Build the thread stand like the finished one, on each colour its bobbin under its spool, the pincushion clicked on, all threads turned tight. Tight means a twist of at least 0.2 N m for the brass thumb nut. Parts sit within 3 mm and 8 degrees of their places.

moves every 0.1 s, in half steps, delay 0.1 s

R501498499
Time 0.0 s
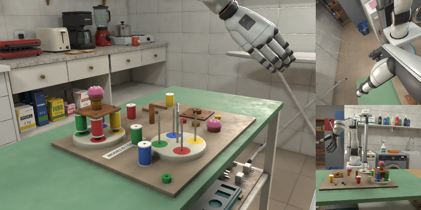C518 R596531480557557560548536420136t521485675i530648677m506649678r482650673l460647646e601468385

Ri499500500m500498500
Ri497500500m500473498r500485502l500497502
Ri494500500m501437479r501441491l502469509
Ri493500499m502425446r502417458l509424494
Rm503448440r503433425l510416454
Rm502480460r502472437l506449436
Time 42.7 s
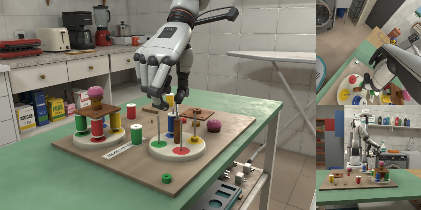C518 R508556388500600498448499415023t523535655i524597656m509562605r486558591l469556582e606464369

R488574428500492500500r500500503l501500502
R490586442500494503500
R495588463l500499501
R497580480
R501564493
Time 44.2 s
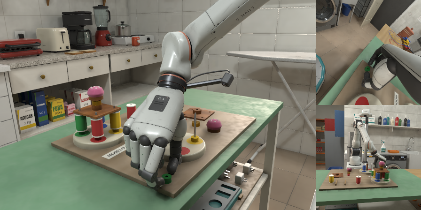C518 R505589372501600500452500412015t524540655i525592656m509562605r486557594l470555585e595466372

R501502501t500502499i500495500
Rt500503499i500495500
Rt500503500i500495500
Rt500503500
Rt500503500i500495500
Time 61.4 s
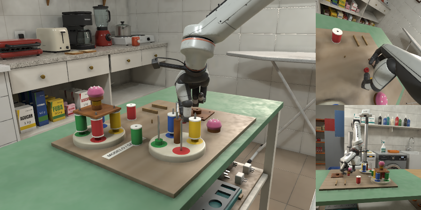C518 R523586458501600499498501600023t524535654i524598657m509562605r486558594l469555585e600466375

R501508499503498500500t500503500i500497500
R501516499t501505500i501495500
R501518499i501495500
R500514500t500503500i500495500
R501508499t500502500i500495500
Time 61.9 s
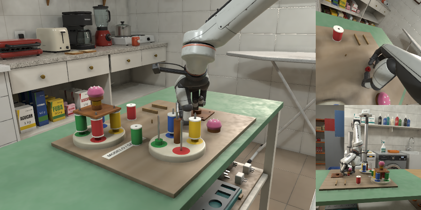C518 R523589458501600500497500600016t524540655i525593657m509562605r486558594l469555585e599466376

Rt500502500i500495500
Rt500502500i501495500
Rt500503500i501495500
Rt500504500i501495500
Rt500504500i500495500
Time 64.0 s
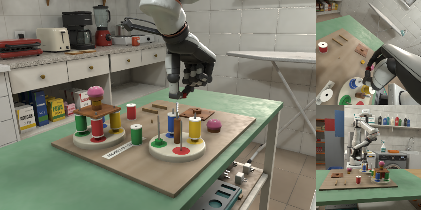C518 R519558427500600501565499576006t524546654i525583657m509564590r486560580l469559573e596466369

R493468425497550500500
R492474421497554500500
R493488419497556497500
R492506418496556499500
R495534435496544499500
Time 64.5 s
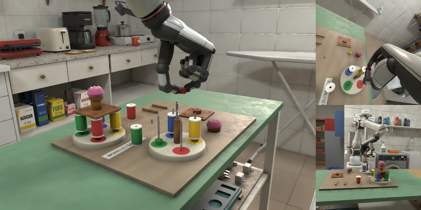C518 R517551408501600502591498541006t524546655i525584657m509564590r486561580l469559573e588468369

R497554455496532499500
R499554476497518500500
R501540490
R503520497
R503504500
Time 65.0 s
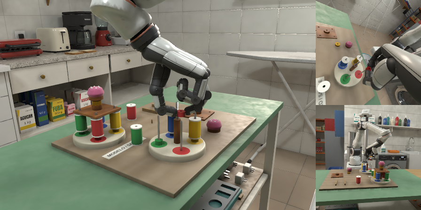C518 R516562397502600501599498517006t524546655i525584657m509564590r486561580l469559573e581471369

R503498503499502501500t501503499m500500499
Rt501502499i500497498m500500501r500500501l501499501
R503498500m500499504r500499503l501499502
Rm500499505r500498504l501499503
Rm500499504l501499503
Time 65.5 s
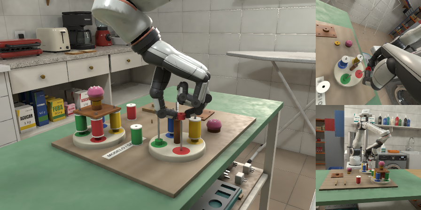C518 R516563397502600500599498516006t524546655i525583656m509563593r486560582l469558575e581471369

hold
hold
Rm500500501r500500501
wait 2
R503500503499500499500
R504504504
R504506504
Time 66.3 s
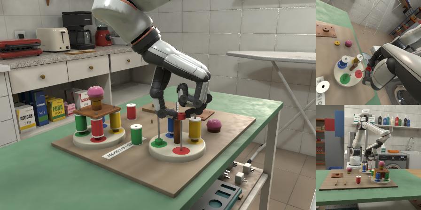C518 R516563397502600500599498516006t524546655i525583656m509562596r486559585l470557577e581471369

R503506503
R501506501
R503506500
R503508500
R503508500
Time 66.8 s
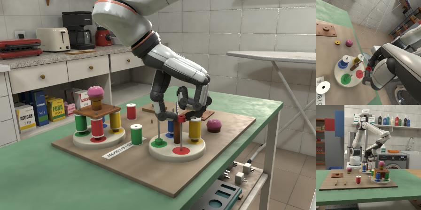C518 R516565398502600500599498516006t524546655i525583656m509562596r486559585l470557577e580471370

hold
R503500500
hold
hold
R501524501
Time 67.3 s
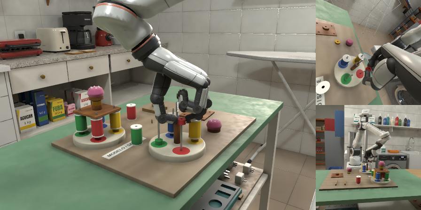C518 R516567398502600500599498516006t524546655i525583656m509562596r486559585l470557577e580471370

R501550501501500499500
R503566500
R503564500
R503554500i501496499r499500499
R501536501t501504499m500501498l500500499
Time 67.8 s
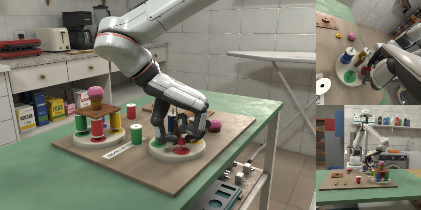C518 R516582398504600501599496516006t524546655i525583656m509562596r486559585l470557577e575474370

R503516500i501496498m500501497r500501497l500501498
Rt501505499i501495498m500501496r500501497l500501497
Rm500501496r500501497
Rr500501497l500501498
Rt500503499i500497499r500501498
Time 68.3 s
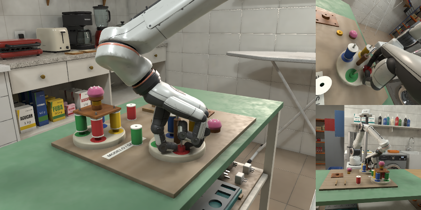C518 R516585398503600500599497516006t525546655i526583656m509564591r486560581l469558574e573475371

Rt500501500i500499500m500500501r500500501l500500501
R503498500t500499500i500501500
Rt500499500
R503494500t500498500i500502500
R501476501t500497500i500503500
R501456501t500494500i499508499m500499503r500499502l501499501
R501442501t499490501i498512500m500499507r500500504l500500503
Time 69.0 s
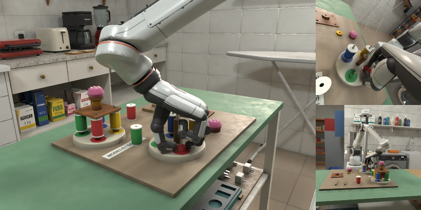C518 R516581398503600500599497516011t524542655i526586656m509564591r486560582l468559575e575474370

R503438500t499489502i498513500m499500509r500500505l501498507
R500424503500496500500t499494500m499500508r500500505l501499505
R497414506501490499500m500499506r499500504
R484416513503474500500m500499504l500500502
R474428520503458500500r500500503l500500502
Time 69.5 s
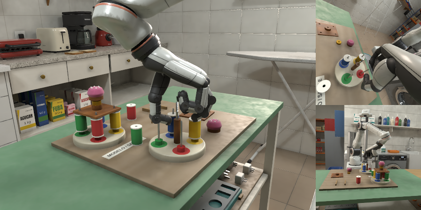C518 R516564398502600500598498520028t523532655i524601656m509563603r486559589l469557581e580471369

R467452524503448500500
R466476525504444501500m500500501r500499502l501499501
R466492525503444503500l501499501
R466500525503444503500r500499501l501499501
R466510528504444504500r500499501l501499501
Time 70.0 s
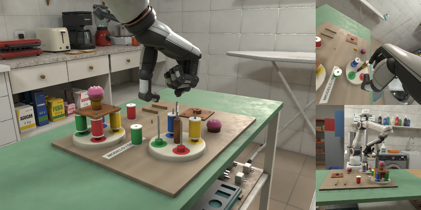C518 R507553405501600502579498561028t523532655i524601656m509562605r486559592l469556583e584469367

R464516527503444506500r500499501
R467520524501444507500r500499501
R469524525501446507500
R469528525501448507500
R470532524501450504500
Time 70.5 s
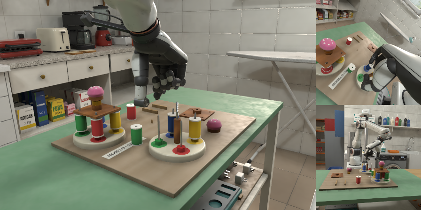C518 R496559413496600502533499594028t523532655i524601656m509562605r486557594l470555585e592467366

R472536522501452504500
R473540521500454506500
R477542520500460506500
R482540515500468506500
R489538511500478506500
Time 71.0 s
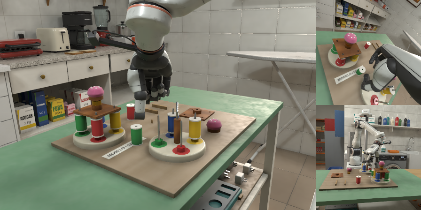C518 R489569418494600499496500600028t523532655i524601656m509562605r486557594l470555585e594466367

R494530506501488504500
R499518501500494503500
hold
hold
hold
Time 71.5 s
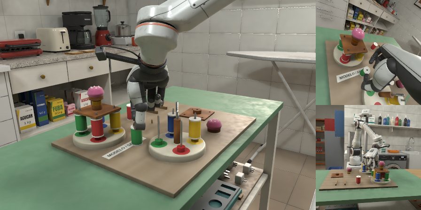C518 R487575419492600498484501599028t523532655i524601656m509562605r486557594l470555585e593466368

R503506500t501506499i500497500
R503514500501500501500t501508499i500495500
R503520500
R503522500t500503500i500495500
R501518501i501495500
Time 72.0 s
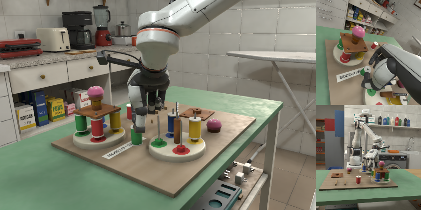C518 R487578419492600499484500599019t524539654i524597656m509562605r486557594l470555585e592467368

R501512501t500501500i500495500
R501506501t500502500i500495500
Rt500503500i500495500
Rt500499500i500499500
R503498500t500501499i500498498m500500499r500500499l500501499
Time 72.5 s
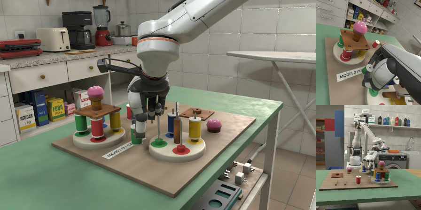C518 R487582419492600499484500599014t524541655i524590657m509562605r486557594l470555585e591467369

R503492500t501505498i501495497m500499495r500500496l501500496
R501482499500502500500t501507498i501494497r500500496l501501496
R503460497499512501500m500500495r500500496l501501496
R507444496497522500500t501507498i501493498m500500495r500500496l501501496
R511438494494536500500r500501496
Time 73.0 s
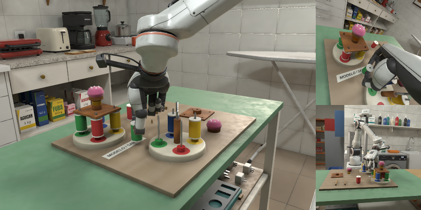C518 R487576419491600499490500600012t524542654i525589655m509561599r486557589l470556580e593467368

R513444493490548499500m500500496r500501496l500501497
R514450492486556500500m500500496r500501496l500501497
R516460493484558501500
R517466492486558503500m500501496r500501496l500501497
R517470492487558504500
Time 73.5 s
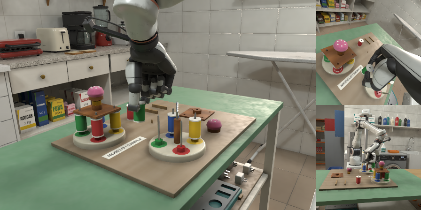C518 R490562417487599494537511592012t524542654i525589656m509561593r486558583l470558575e588468369

R517474492489558506500
R518476490490558504500m500502498r499502499l500501499
R517478489493558501500
R517480489496560501500
R516484487499558499500
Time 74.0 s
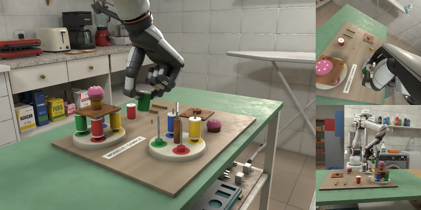C518 R494555414479598496579519558013t524542654i525589656m509564589r486560580l469559572e583470370

R516484487500558497500
R513488487500556494500
R511488489500554492500
R510492490500552489500
R509494492499550487500
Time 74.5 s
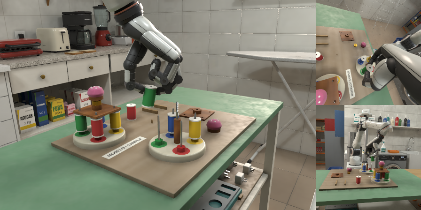C518 R497551411484598508598515510013t524542654i525589656m509564589r486560580l469560572e574475373

R510496493499548487500
R509498494497544489500
R509500494497542489500
R509502494496542490500
R510506493496540493500
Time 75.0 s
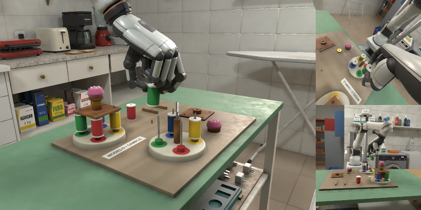C518 R499551409497599511596505472013t524542654i525589656m509564589r486560580l469560572e567480378

R511510494497538494500
R510512496496530496500
R507512499496522496500
R504512499499512499500
R503512500499506501500
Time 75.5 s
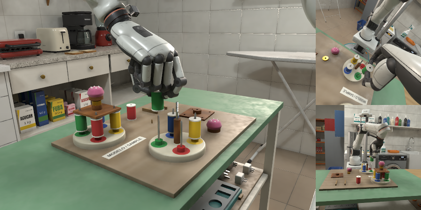C518 R501554408506600507583499444013t524542654i525589656m509564589r486560580l469560572e564483382

hold
hold
hold
R503502500
R503504500500500503500
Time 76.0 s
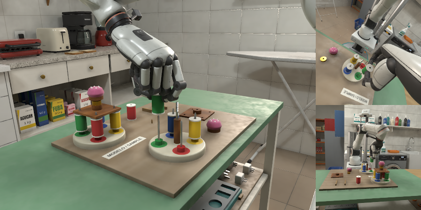C518 R502556407506600506581499441013t524542654i525589656m509564589r486560580l469560572e564483382

R504504501
R504502501
R503506500500500500500
R503508500
R503508500
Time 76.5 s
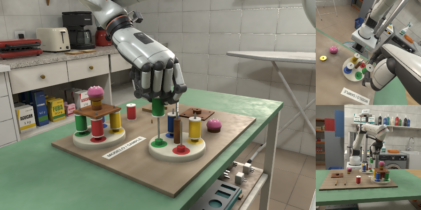C518 R502557408505600507581500441013t524542654i525589656m509564589r486560580l469560572e565483382

R503506500
R501504501
hold
hold
hold
R503518500
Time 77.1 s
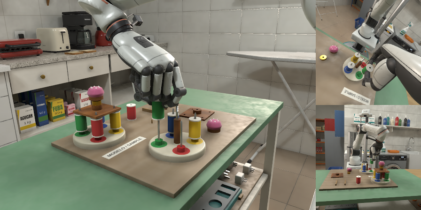C518 R502559408505600507581500441013t524542654i525589656m509564589r486560580l469560572e565483382

R503540500
R503554500
R503554500
R503544500
R503528500
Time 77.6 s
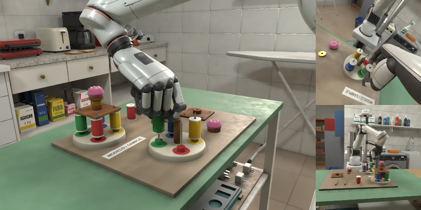C518 R502570408506600507581499441013t524542654i525589656m509564589r486560580l469560572e563484383

R503512500
hold
hold
R503504500
Rt501505498i501495498r500501499
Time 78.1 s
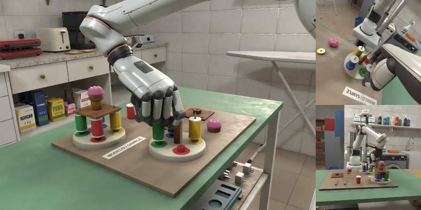C518 R502573408506600506581498441013t524542654i525589656m509564589r486560580l469560572e562485384

R503502500t500502500i500498500
Rt500499500i500501500r500499500
R503500500t500499500i500501500r500499500
R503496500t500498500i500502500
R504470499501500501500t500497500i500503500
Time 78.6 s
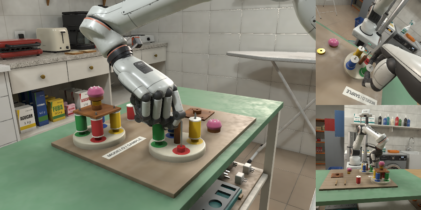C518 R502574408507600505581498441015t524540654i525589657m509564589r486560580l469560572e561486384

R503438500t499494500i499508499m500499503r500500502l500499502
R499422507503496500500t499492501i499511499m500499508r500499505
R496430516506490500500i499508500m500499508l501497507
R489446528510480501500t500497500m500500509r500498509l501499504
R484460544516472502500m500499508l501498507
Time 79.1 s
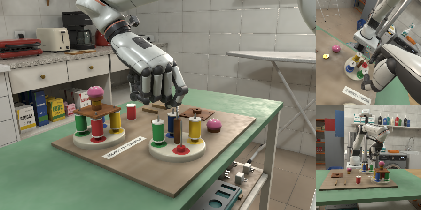C518 R501558410506599508584500446029t523532655i524601656m509563597r486559585l469557577e563484383

R481478555521466504500m500499507r500499506l501499506
R481490558524464507500r500500503l501498504
R483496556523466511500r500500502l501500502
R481500558521466513500
R480504559520464511500r500500501l500500501
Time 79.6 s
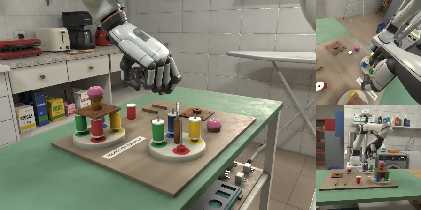C518 R495554426494596526596513475028t523532654i523601656m509562605r486557593l470555584e563483380

R477510565520460509500
R474516573521456504500
R473522580524454502500
R471528585527452496500
R470532583528450492500
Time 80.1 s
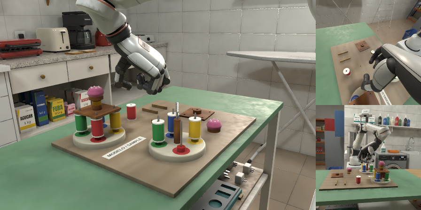C518 R486560448477589539596515522028t523532654i523601656m509562605r486557594l470555585e566481380

R470538580528452492500
R474542576528454492500
R480544562524462496500
R486544548520470500500
R491536531513480501500
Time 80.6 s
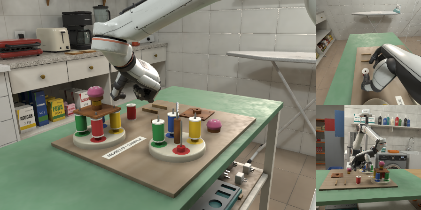C518 R478571467466582546581501558028t523532654i523601656m509562605r486557594l470555585e566482382

R497530517507488501500
R501518507
R503506503501498501500
R503498500
hold
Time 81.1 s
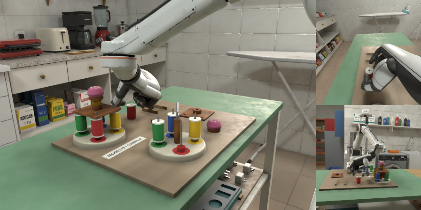C518 R477575470462580547578500563028t523532654i523601656m509562605r486557594l470555585e565482382

Rt500506500i500497500
R501506501t501508500i501495500
R501512501
R503518500i500495500
R503520500i500495500
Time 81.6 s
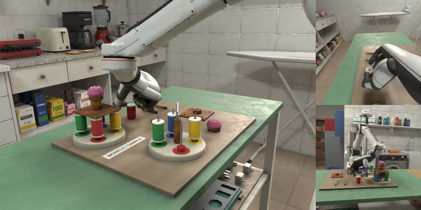C518 R477577470462580547578500563019t524539654i524596656m509562605r486557594l470555585e565483382

R503518500t500501500i500495500
R503512500t500502500i501495500
R503506500t500503500i501495500
Rt500503500i500495500
Rt500500499i500499499
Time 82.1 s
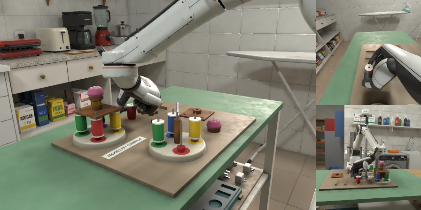C518 R477581470462580547578500563013t524541655i525589657m509562605r486557594l470555585e564484383

R501498499t500502498i500497498m500500498r500500498l500501498
R501492499t500506497i501495497m500499495r500500496l501501496
R503482497i501494498r500500496
R510464487500502500500t501507499i501493498m500500495r500500496l501501496
R519448470m500500495r500500496l501501497
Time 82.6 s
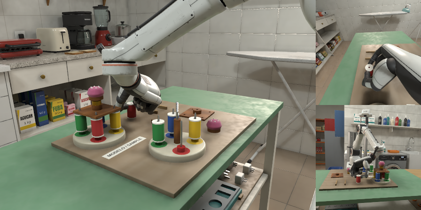C518 R478578468463580547578500563011t524542654i525588656m509561600r486557589l470556580e565482382

R527436451500504500500m500500496r500500496l501501497
R536432437500508500500t500507498m500500496r500501496l500501497
R540436430499508499500i501493497m500500496r500501496l500501497
R541440428499508499500m500500496r499501496l500501497
R543444424500510500500t501507497m500501497r499501497l500501497
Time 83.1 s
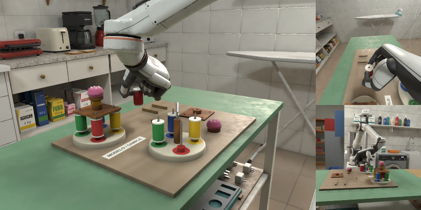C518 R487560452465580549581500558011t524542654i525588656m509561592r486558583l470558575e577473373

R544446422500510500500
R546452421499510499500m500502498r500502498l500501498
R546454418499510499500
R546458418499510499500
R547462417499510499500r499502499
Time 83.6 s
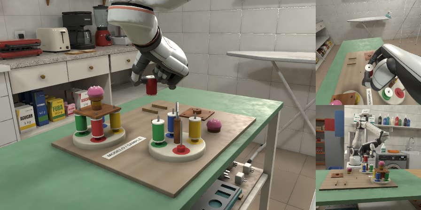C518 R497548432469580552585500552012t524542654i525588656m509564589r486560580l469560572e588468367

R550470414499510499500
R550480411499510499500
R550496411499510499500
R546514418499510499500
R536536437499510499500
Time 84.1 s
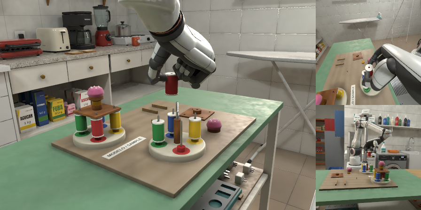C518 R511543408473580554590500544012t524542654i525588656m509564589r485561579l469560572e598465362

R526552458
R513550479
R506538492499502499500
R504520499
hold
